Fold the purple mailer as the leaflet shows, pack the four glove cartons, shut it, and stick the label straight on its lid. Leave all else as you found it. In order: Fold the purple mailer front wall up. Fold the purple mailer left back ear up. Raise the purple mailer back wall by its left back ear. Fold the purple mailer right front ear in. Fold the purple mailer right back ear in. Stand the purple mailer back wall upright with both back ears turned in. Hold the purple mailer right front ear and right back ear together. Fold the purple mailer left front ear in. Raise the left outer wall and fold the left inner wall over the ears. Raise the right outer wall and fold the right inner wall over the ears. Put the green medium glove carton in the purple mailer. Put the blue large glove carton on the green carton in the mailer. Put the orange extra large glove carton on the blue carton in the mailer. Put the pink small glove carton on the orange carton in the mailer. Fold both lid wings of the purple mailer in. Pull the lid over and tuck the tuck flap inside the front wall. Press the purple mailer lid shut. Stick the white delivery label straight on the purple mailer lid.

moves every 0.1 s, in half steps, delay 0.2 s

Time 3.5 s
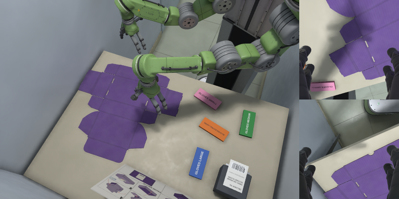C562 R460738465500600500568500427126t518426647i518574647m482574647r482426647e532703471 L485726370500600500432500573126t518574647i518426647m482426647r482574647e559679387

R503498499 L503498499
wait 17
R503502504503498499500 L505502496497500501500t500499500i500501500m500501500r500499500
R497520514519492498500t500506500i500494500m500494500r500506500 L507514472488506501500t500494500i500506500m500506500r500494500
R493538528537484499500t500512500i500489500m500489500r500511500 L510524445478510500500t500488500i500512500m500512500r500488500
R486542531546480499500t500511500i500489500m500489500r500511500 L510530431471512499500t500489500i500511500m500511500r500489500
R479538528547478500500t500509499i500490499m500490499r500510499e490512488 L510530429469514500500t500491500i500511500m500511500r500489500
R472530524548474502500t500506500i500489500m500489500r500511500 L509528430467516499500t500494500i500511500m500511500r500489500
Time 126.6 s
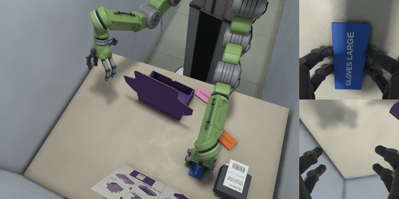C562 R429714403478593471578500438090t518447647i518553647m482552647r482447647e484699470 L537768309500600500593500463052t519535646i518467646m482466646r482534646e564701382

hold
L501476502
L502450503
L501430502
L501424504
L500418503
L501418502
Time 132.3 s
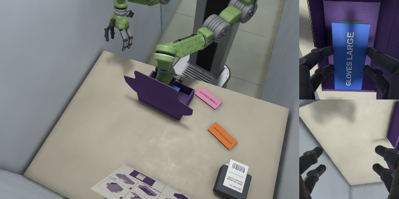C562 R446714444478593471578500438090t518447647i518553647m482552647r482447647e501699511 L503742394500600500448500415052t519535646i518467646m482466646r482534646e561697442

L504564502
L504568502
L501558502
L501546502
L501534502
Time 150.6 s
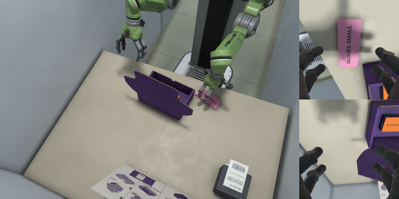C562 R463714426482593469586500448090t518447647i518553647m482552647r482447647e509698500 L557750392500600500430500429089t519553646i518447646m482447646r482553646e598707455

L500526500t500488500i500509500m500509500r500491500
L503550501t500487500i500513500m500512500r500488500
L503558501t500492500i500513500m500512500r500488500
L503556501i500512500m500512500r500488500
L501548502t500498500i500506500m500511500r500489500
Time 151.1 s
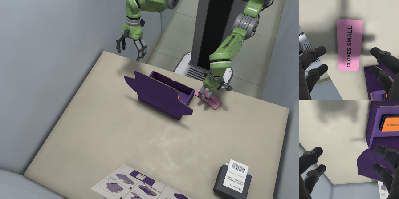C562 R463714426482593469586500448090t518447647i518553647m482552647r482447647e509698500 L557755392500600500430500429071t519542647i518455646m482454646r482545646e598710455

L502538503t500496500i500505500m500505500r500495500
L501526502t500495500i500504500m500504500r500496500
L501516502t500495500i500500501m500501500r500500501
L502514503t500499500i500500501m500501500r500500501
Lt500496499i500507499m500506499r500492499
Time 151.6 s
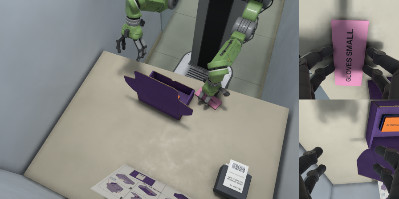C562 R463714427482593469586500448090t518447647i518553647m482552647r482447647e509698500 L557766391500600500430500429055t519536647i518465646m482465646r482534646e598715456

Lt500492499i500514498m500513498r500486497
Lt500489498i500518496m500518497r500481496
Lr500482496
hold
Lm500516497r500483497
L501504502
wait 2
L497472507500498500500
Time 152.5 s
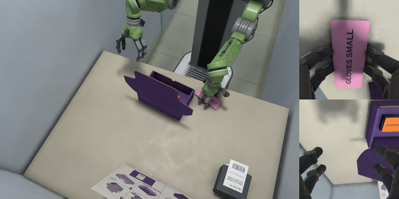C562 R463714427482593469586500448090t518447647i518553647m482552647r482447647e509698500 L557768392500600500430500429052t519534646i518466646m482466646r482534646e599716456

L493440511
L485416518500496500500
L481410527500496500500
L473406533500496500500
Re499502498 L467408534502494499500e485448498
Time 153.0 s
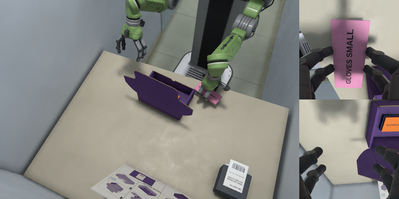C562 R463714426482593469586500448090t518447647i518553647m482552647r482447647e509698500 L555755394500600500431500427052t519534646i518466646m482466646r482534647e598711456

L458424527502492499500
L448446515500492500500e468468482
L434474502500494500500
L424498490501492502500
L414518481501492502500
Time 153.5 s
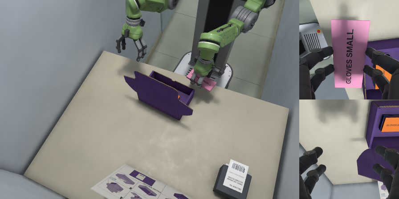C562 R463714427482593469586500448090t518447647i518553647m482552647r482447647e509699500 L543736400500600499436500423052t519534646i518466646m482466646r482534647e593699455

L408528476500492500500e435496457
L403526479498490501500e432486461
Re499498498 L400518485499490503500e431486467
L398508493498490504500
L404498499498488504500
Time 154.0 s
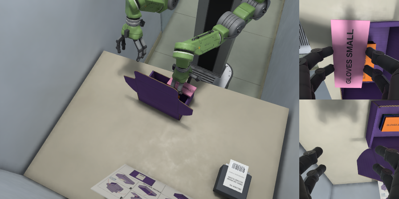C562 R463714426482593469586500448090t518447647i518553647m482552647r482447647e509699500 L519742395501600501443501418052t519534646i518466646m482466646r482534647e577696445

L438494502
hold
hold
L504498500
hold
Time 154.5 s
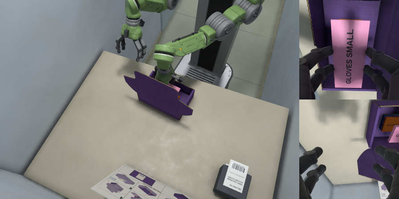C562 R462714427482593469586499448090t518447647i518553647m482552647r482447647e509699500 L502742395500600500448500415052t519534646i518466646m482466646r482534647e564692440

L500504500
L501532502
L503558501
L504560500
L504546500
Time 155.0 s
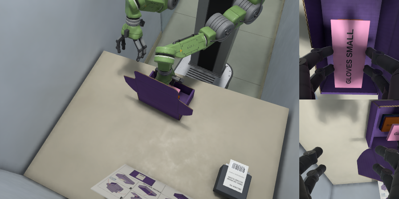C562 R462714427482593469586500448090t518447647i518553647m482552647r482447647e509699500 L502747395500600500448500415052t519534646i518466646m482466646r482534647e564694440

L503536501
L503526501
L504514502
L504504502
hold
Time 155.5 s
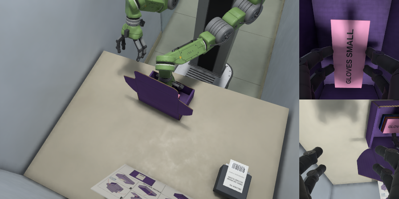C562 R463714427482593469586500448090t518447647i518553647m482552647r482447647e509699500 L502758395500600500447500415052t519534646i518466646m482466646r482534647e565700440

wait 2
Rt500504500i500498500m500498500r500502500 Lt500493499i500512498m500512498r500487497
Rt500510500i500492500m500492500r500507500 Lt500498500i500504500m500504500r500495500
Rt500512500i500489500m500488500r500511500 Lt500501500i500499500m500499500r500501500
Ri500489500m500488500r500511500 Lt500501500i500499500m500499500r500501500
Rt500505500i500488500m500488500r500511500 Lt500502500i500498500m500498500r500501500
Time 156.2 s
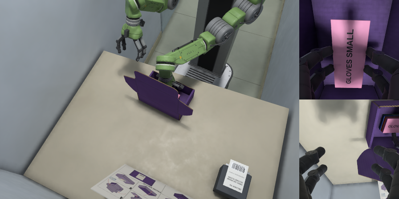C562 R463714427482593469586500448079t518453647i518549647m482548647r482451647e509699500 L502758395500600500447500415054t519535647i518465647m482465647r482535647e565700441

Rt500503500i500488500m500488500r500512500 Lt500502500i500498500m500498500r500502500
Rt500505500i500488500m500488500r500512500 Lt500505500i500495500m500495500r500506500
Rt500509500i500488500m500488500r500512500 Lt500507500i500493500m500493500r500508500
Rt500512500i500488500m500490500r500512500 Li500494500r500506500
Rt500513500i500494500m500495500r500506500
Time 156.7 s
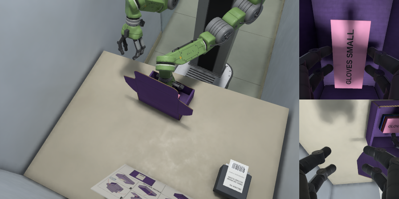C562 R463714427482593469586500448052t518463647i518531647m482530647r482469647e509699500 L503758395500600500447500415063t519540647i518461647m482461647r482540647e565700441

Rt500505499r500502499
Rt500508497i500487496m500487496r500513496 Lm500499500
Rt500503500i500498500m500498500r500502500
Rt500506499i500492498m500492498r500508498
Rt500514496i500483493m500483493r500517493
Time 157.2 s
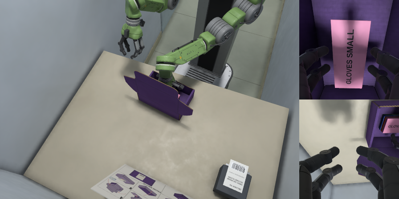C562 R463714427482593469586500448023t518478645i518517645m482517645r482482645e509699500 L503758395500600500447500415072t519544647i518457647m482457647r482544647e565700441

Rt500500501i500504501m500504501r500497501 L501494502
Rr500491503 L501486502
L503460501
L503434501
Rt500499500 L501416502
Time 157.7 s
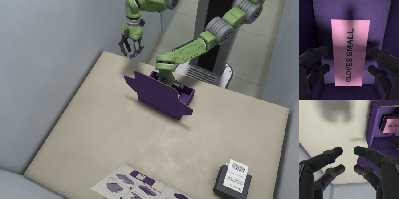C562 R463714427482593469586500448021t518481646i518518646m482518646r482482646e509699500 L502756395500600500447500415072t519544647i518457647m482456647r482544647e565699441

L501414502
L503442501
hold
hold
hold
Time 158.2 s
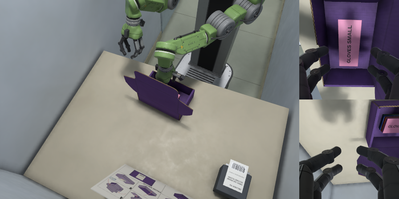C562 R463714427482593469586500448026t518479647i518521647m482521646r482479646e509699500 L503738395500600500447500415072t519544647i518457647m482456647r482544647e564690440

hold
hold
R503498501
L503498501
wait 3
R502496487501480502500 L542496484t500494500i500506500m500506500r500495500
R499494475504460502500 L583492467499500503500t500489500i500511500m500511500r500489500
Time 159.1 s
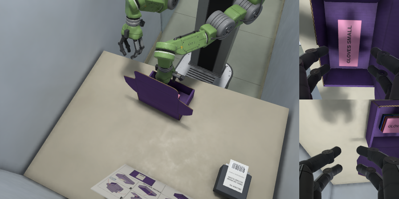C562 R463714426482593469586500448026t518479647i518521647m482521646r482479646e509699500 L502738394500600500447500415072t519544647i518457647m482456647r482544647e564690440

R500492469504452502500 L601490458500500504500t500488500i500512500m500512500r500488500
R500492469504454502500 L600490457502500503500t500488500i500512500m500512500r500488500
R500492472504456502500 L595492452502500503500t500488500i500512500m500512500r500488500
R499492475504460502500 L589494447t500498500i500502500m500502500r500498500
R498494478502464503500 L585496440501500502500t500495499i500507498m500508498r500492498
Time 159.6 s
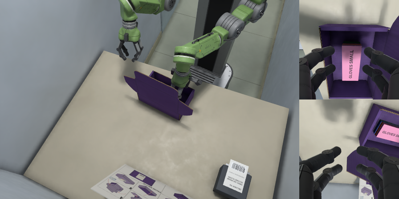C562 R462713420491594467598502478026t518479647i518521647m482521646r482479646e505696494 L521737386497600500448499415047t519531647i518469647m482468647r482532647e576693439

R498494480502468503500 L580496436500500504500t500497500i500502500m500503500r500497500
R500494481501470502500 L573492431t500495500i500504500m500505500r500495500
R501494483499470503500 L563484430499500503500t500499500m500501500r500498500
R500496484500472504500 L549470433500500504500t500495499i500509498m500508498r500491498
R500496484502472503500 L534456436500500507500t500499500i500501500m500501500r500499500
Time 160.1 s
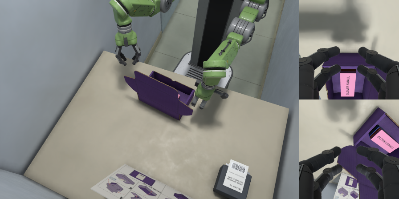C562 R462712414500595469599504512026t518479647i518521647m482521646r482479646e500692488 L543735369493600501448498415030t519522646i518476646m482477646r482523647e585693432

R500494484501472502500 L516438437500500507500t500496499i500505499m500505499r500495499
R500494484501472502500 L502426441500500507500t500501501i500498501m500498501r500502501
R499496482502472503500 L490424452499500510500i500498501m500498501r500502501
R499494482500470504500 L480430463499500510500
R500494481499466503500 L465442484501502509500t500501500
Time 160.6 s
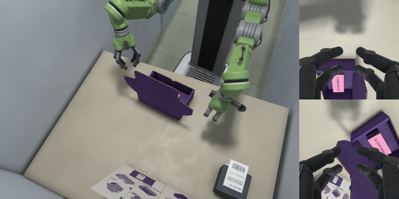C562 R462711408506595471592506538026t518479647i518521647m482521646r482479646e496689483 L550722351487599503448496415021t519519646i518482646m482482645r482518646e587681418

R499494479500462504500 L452456505501502509500
R497494476500460504500e483474468 L436474529501500509500
R498492473500458504500e484464470 L423486546500500507500e469510518
R498492473499456505500e485466467 L417494557500500507500
R499494475499458505500e486476469 L423502558501500509500
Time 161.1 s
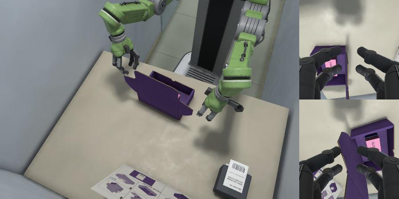C562 R461710402512596475574508567026t518479647i518521647m482521646r482479646e492683476 L539709348479598504447492415026t519521647i518479647m482480646r482521647e583670413

R501494486499474503500e490486480 L453498538
Re495496491 L485498514
hold
L504500502
R501502502t500503500i500497500m500498500r500503500 L502504503502500499500t500497500i500503500m500503500r500497500
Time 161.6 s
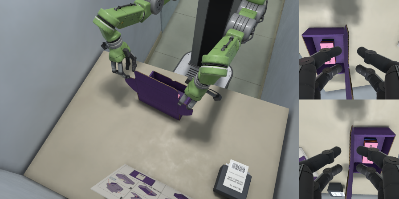C562 R461709397516597479552510585026t518479647i518521647m482521646r482479646e490677470 L523709358474597504448489415026t519521647i518479647m482480646r482521647e577674419

R498528501503502498500t500505500i500495500m500495500r500505500 L501530502505500497500t500495500i500505500m500505500r500495500
R498554501509502495500t500505500i500495500 L501556502509500495500t500495500r500495500
R500562500510502494500t500505500i500495500m500495500r500505500 L500562500510500494500t500495500i500505500m500505500r500495500
R500552500509502495500t500505500i500495500m500495500r500505500 L500550500509500495500t500495500i500505500m500505500r500495500
R501530502505502497500t500505500i500495500m500495500r500505500 L502530503505500497500t500495500i500505500m500505500r500495500
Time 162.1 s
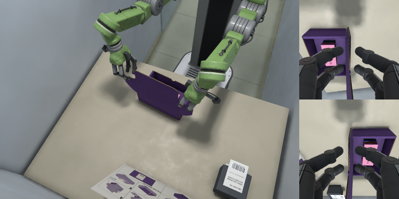C562 R461715397517597482553506585017t518484647i518517647m482517647r482483647e489680469 L523715358476597508448494415018t519517647i518483647m482483647r482517647e576676417

R503512505t500505500i500495500m500495500r500505500 L503512505t500495500i500505500m500505500r500494500
Rt500505500i500495500m500495500r500505500 Lt500495500i500505500m500505500r500494500
Rt500505500i500495500m500495500r500505500 Lt500495500i500505500m500505500r500494500
R502498503500506500500t500505500i500495500m500495500r500505500 L502500503500494500500t500495500i500505500m500505500r500495500
R503500505500514500500t500502499i500498499m500498499r500501499 L503500505500486500500t500498499i500503499m500503499r500496498
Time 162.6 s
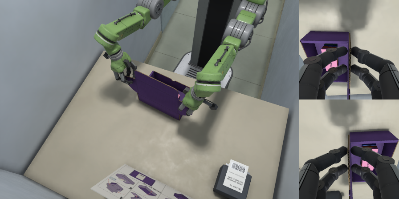C562 R461723396520597486554501584003t518491647i518510647m482510647r482490647e489682468 L523723358479597512448499415003t519509647i518490647m482490647r482509647e576678416

R508500509500528500500t500506497i500492496m500492496r500507497 L505500513500470500500t500494496i500510495m500510495r500490495
R513500513499542498500t500510495i500486493m500486493r500512494 L507500519500456500500t500490494i500515492m500516492r500485492
R515498514499550498500t500512494i500484492m500483492r500514493 L506500522501448502500t500488494i500515492m500516491r500483491
R517498513500554500500m500483492 L506498522501446502500m500516492r500484492
R519498512500556500500t500512494i500486493 L502498522500444500500
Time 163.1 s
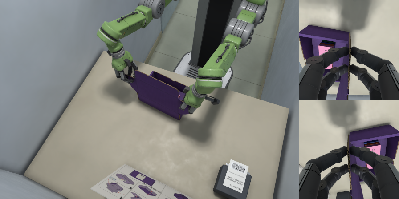C562 R462723398517597482570501572000t518493647i518507646m482509647r482494646e491685472 L524723360477597507467499406000t519508646i518493646m482493646r482507647e578681420

R520498509499556498500r500512494 L499498522500442500500
R520498509499554498500 L497498523501442502500
R520498507499554498500e524516513 L496498524501444502500
R522498506497556499500e526516512 L493500523499444503500
R524500504497556499500e527514514 L493500523498444504500
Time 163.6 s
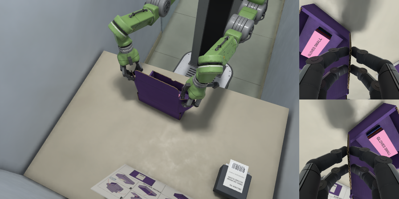C562 R466723400506597476596501529000t518493647i518507646m482508646r482494646e498690478 L525723365476597494518499402000t519507646i518494646m482493646r482506646e581685430

R524500504496554500500e528516516 L494500525496444505500
R526502505492554502500e529522518 L492502526495444508500e500508519
R527506510486552504500 L494506529491446512500
R529510513480550505500 L497510534484448516500
R533516520472546508500 L502516538479454520500
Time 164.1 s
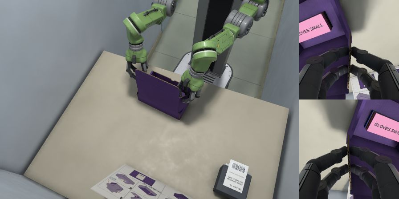C562 R471723402492596472597502477000t518493647i518507646m482508646r482494646e506695483 L523723370479596480565498424000t519507646i518494646m482493646r482506646e582689439

R532522525465540512500 L506522541473462525500
R530530531458526516500 L511532542466474529500
R528538535454514521500 L516540542460484531500
R524546537453506526500 L519548540455492529500
R521552534450502530500 L519554535450498530500i500513494
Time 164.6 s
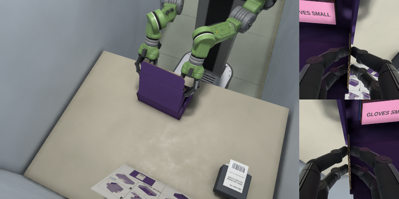C562 R478728407470583453582497443000t518493647i518507646m482508646r482494646e518710501 L524727379473583452589503454000t519507646i518494646m482493646r482506646e594702459

R517556529450500530500 L519560528450500530500
R515554526453500530500 L517558525452502529500
R510534517470500520500 L509538518468502517500
R506512506
L501506502
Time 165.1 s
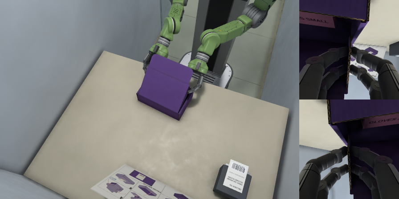C562 R483740414452546426581492442000t518493647i518507646m482508646r482494646e528725535 L529739387457546422589508455000t519507646i518493646m482492646r482506646e618718480

hold
Rt500509495i500489495m500488494r500510495
Rt500503499i500496499m500496499r500504499
Rt500499500i500501500m500501500r500499500
Rt500499500i500501500m500501500r500499500
Rt500499500i500502500m500502500r500499500
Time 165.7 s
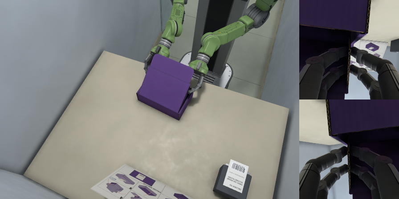C562 R484741415450541423582492443000t518492647i518507647m482508647r482492646e528726538 L529741388455541420589508454000t519507646i518493646m482492646r482506646e620719481

Rt500499500i500503500m500502500r500498500
Rt500495500i500506500m500506500r500495500
Rt500489499i500510500m500510500r500488500
Rt500489498i500509500r500491500
Rt500492498
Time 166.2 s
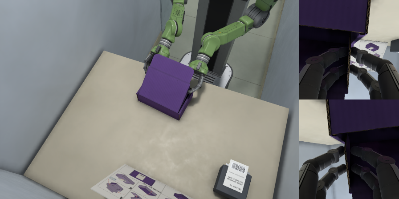C562 R484741415450541423582492443010t518486648i518512646m482512647r482488647e528726538 L529741388455541420589508454000t519507646i518493646m482492646r482506646e620719481

Rt500499500
Rt500502501
Rt500503501
hold
hold
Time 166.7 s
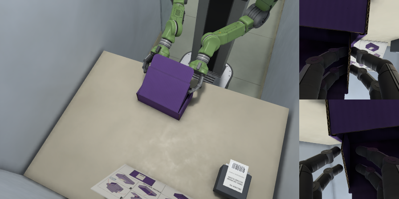C562 R484741415450541423582492443025t518479647i518520646m482520647r482480647e528726538 L529741388455541420589508454000t519507646i518493646m482492646r482506646e620719481

R503496505
R506494510
R514492520499500503500 Lm500517491r500485493
R523490526499504505500
R536496532500512512500
R548500534502516520500
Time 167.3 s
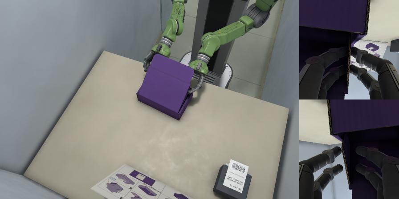C562 R485740417450540423582492443024t518480647i518520646m482520647r482480647e528726540 L529741388455541420589508454000t519507646i518493646m482492646r482506646e620719481

R555492530506514526500
R560478522513508530500
R564458513524494525500
R564436506534478522500
R561416501544464515500
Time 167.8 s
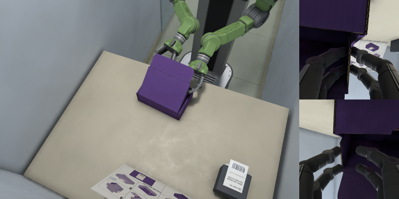C562 R498738425436533431575510435024t518480647i518520646m482520647r482480647e522726543 L529741388455541420589508454000t519507646i518493646m482492646r482506646e620719481

R556406497551456511500
R547416493552452513500
R538434489551450519500
R526456485549452524500
R515474482549452527500
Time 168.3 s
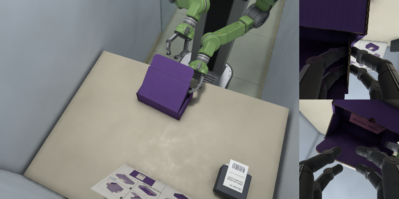C562 R514718425452553430586542473024t518480647i518520646m482520647r482480647e523720535 L529741388455541420589508454000t519507646i518493646m482492646r482506646e620719481

R503488482545450529500
R496494481544450530500
R491498482543452528500
R489500481540454525500
R488508484533462520500
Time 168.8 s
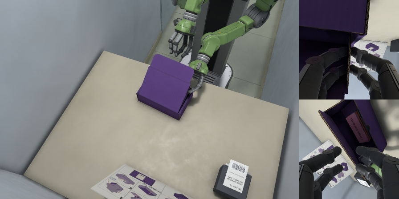C562 R517712421467572439571562534024t518480647i518520646m482520647r482480647e527712520 L529741388455541420589508454000t519507646i518493646m482492646r482506646e620719481

R489516486524470513500
R490526487515480510500
R494530490508490505500
R497522495
hold
